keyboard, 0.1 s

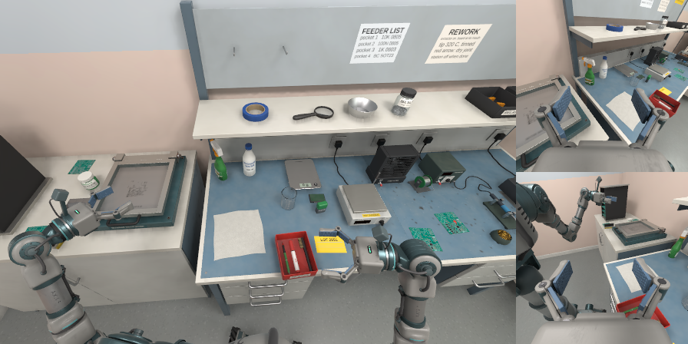R 155 544 232, -98 16 14, 15 4 99, 96. L -406 539 399, 56 18 81, 83 -5 -56, 96. Base. Camera 932, 0 73 68, 100 0 0

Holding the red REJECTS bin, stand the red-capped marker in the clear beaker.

R> a1 f3 w4 k2 e2 l3 x39 L> d18 f12 s1 k2 e3 j2 x39
